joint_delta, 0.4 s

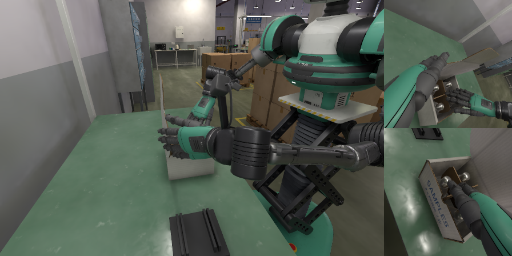R joints 40 36 -46 115 40 -87 26, 446 -88 91, -18 -10 -98, 87 45 -21, 31, tips 56 104 74, 27 143 97, 5 156 99, -17 145 98, -40 123 85. L joints 47 24 -16 67 99 -84 25, 558 109 226, -50 -85 -16, -85 44 30, 30, tips 57 -104 74, 27 -144 97, 5 -154 102, -18 -145 97, -40 -123 85. Torso joints 267. Base. Camera 712 506 422, -29 -85 -44, -94 33 -2

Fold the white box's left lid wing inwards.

R499499497496500500499499t499500500i500500500m500498503r500500500l500500500 L329548539761483588612500t499500500i500501500m500500500r500501501l500500500 B500500500
